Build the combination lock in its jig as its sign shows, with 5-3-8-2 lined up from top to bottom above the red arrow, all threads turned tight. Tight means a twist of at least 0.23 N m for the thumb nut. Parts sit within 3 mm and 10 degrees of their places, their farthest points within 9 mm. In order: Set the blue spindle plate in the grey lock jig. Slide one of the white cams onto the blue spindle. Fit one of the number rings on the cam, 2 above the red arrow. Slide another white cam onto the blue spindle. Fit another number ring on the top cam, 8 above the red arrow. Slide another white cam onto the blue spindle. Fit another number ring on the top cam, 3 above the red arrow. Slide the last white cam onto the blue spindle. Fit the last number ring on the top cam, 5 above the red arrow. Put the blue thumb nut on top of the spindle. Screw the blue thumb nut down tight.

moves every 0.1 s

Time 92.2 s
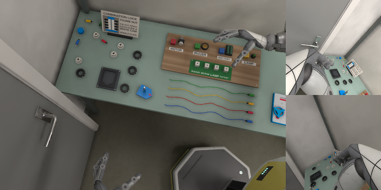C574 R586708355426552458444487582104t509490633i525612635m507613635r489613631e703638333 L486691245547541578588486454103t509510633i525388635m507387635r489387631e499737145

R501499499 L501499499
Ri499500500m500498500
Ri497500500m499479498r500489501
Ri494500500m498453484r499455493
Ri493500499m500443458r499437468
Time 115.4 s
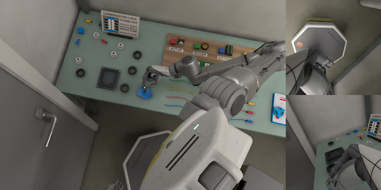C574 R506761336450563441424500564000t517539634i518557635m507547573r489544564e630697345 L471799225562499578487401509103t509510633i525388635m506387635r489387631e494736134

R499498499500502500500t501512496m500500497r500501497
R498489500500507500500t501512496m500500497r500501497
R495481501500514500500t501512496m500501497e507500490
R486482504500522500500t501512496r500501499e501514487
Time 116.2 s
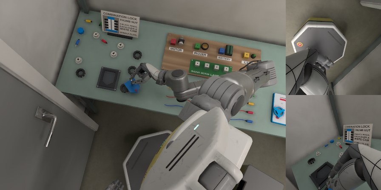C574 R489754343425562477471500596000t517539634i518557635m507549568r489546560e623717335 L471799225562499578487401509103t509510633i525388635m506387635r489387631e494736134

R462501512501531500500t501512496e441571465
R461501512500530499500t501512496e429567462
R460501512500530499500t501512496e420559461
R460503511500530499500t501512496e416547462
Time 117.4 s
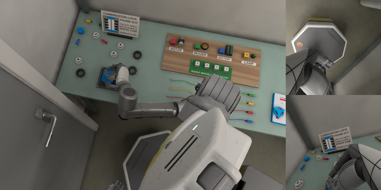C574 R461755354430563533543500590000t517539634i518557635m507549568r489546560e567754308 L470799224562498578487401509103t509510633i525388635m506387635r489387631e494736134

Rt500512496
R501499500t500512496
R501499501t500512496
Rt500512496
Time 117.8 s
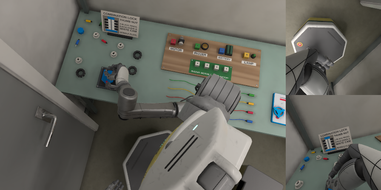C574 R461755354430563534544500590000t517539634i518557635m507549568r489546560e566755307 L470799224562498578487401509103t509510633i525388635m506387635r489387631e494736134

Rt500512496
Rt500512496
Rt500512496
Rt500512496
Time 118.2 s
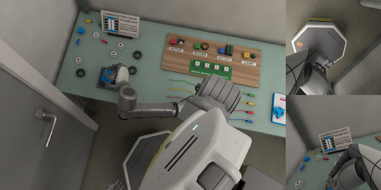C574 R461755354430563534544500590000t517539634i518557635m507549568r489546560e566755307 L470799224562498578487401509103t509510633i525388635m506387635r489387631e494736134

Rt500512496
Rt500512496
R502500501t500512496
Rt500512496
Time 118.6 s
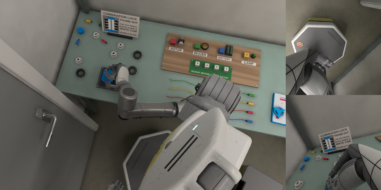C574 R461756354430563534544500590000t517539634i518557635m507549568r489546560e566755307 L470799224562498578487401509103t509510633i525388635m506387635r489387631e494736134

Rt500512496
Rt500512496
Rt500512496
R501500500500501500500t500512496
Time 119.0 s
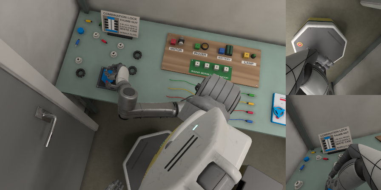C574 R461756354430563534544500590000t517539634i518557635m507549568r489546560e566755307 L470799224562498578487401509103t509510633i525388635m506387635r489387631e494736134

R501501501t500512496
R501503501t500512496
R502504501t500512496
R502504501t500512496
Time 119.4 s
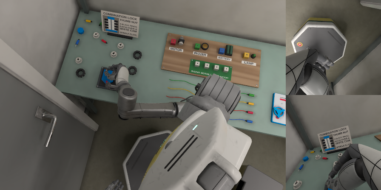C574 R461757355430563534544500590000t517539634i518557635m507549568r489546560e566755307 L470799224562498578487401509103t509510633i525388635m506387635r489387631e494736134

R501503500t500512496
R501503500t500512496
R501504500t500512496
R502503500t500512496
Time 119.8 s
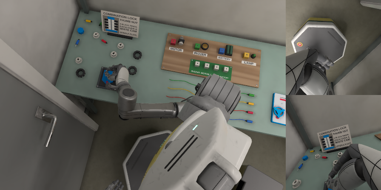C574 R461759355430563534544500590000t517539634i518557635m507549568r489546560e567755307 L470799224562498578487401509103t509510633i525388635m506387635r489387631e494736134

Rt500512496
Rt500512496
Rt500512496
Rt500512496
Rt500506498i501494498
R501500500500500499500t500501500i500499500
R501499500t500499500i500501500
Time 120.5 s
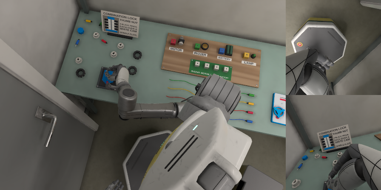C574 R461759354431563534544500590000t516538634i518558636m507549568r489546560e567755307 L470799224562498578487401509103t509510633i525388635m506387635r489387631e494736134

R501499501499500499500e497500504
R501499501499500499500t500499500i500501500e497500504
R501499500499500499500t500499500i500501500e497500501
R503497499499500499500t499496500i499505500m500500501r500500501e499500499
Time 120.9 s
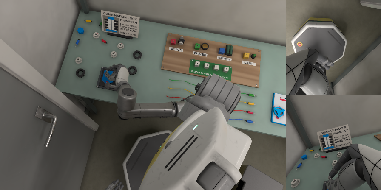C574 R461759355432565534544500590002t516536634i518559636m507549568r489546560e566755308 L470799224562498578487401509103t509510633i525388635m506387635r489387631e494736134

R507493497t499491500i499511500m500500502r500498505e502500498
R513490498500502500500t498489500i499514500m500499508r500497507e506499497
R519489502500504500500t498489500i499514500m500499505r500497507
R522494514499505500500t498489500i499513500m500499507r500499506
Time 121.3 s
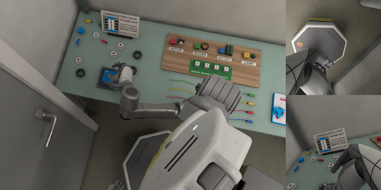C574 R467755355433566536548501588022t514523634i516575636m507547574r489543568e568754306 L470799224562498578487401509103t509510633i525388635m506387635r489387631e494736134

R522503529499507500500t499493500m500500506e510498507
R521509539499508500500t500497500m500499504e510497513
R520511542499508500500t500501500m500500502r500500501e508497514
R520512542499508500500m500500501e507497513
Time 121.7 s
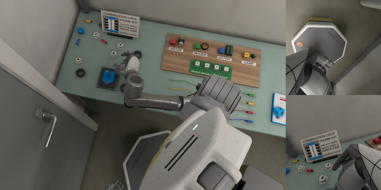C574 R476759372438566541557502582029t513519634i516582636m507547579r489543571e572753311 L470799225562498578487401509103t509510633i525388635m506387635r489387631e494736134

R520512542499508500500e505497513
R517512541499508500500e501497513
R511514538500508500500e495498513
R505516532500508500500e490499511
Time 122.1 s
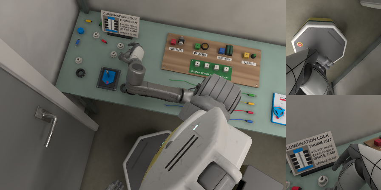C574 R482766389443567548566503575028t514520634i516582636m507547580r489543571e573752317 L470799224562499578487401509103t509510633i525388635m506387635r489387631e494736134

R498515522499506500500
R496510512
R498503504500502500500
hold
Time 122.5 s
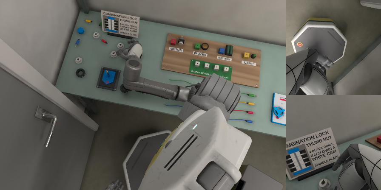C574 R480769394445567550569504572028t514520634i516582636m507547580r489543571e569752319 L470799224562498578487401509103t509510633i525388635m506387635r489387631e494736134

hold
R501500500
R499503502t500503500i500496500
R495507506500499500500t501505500i501494500
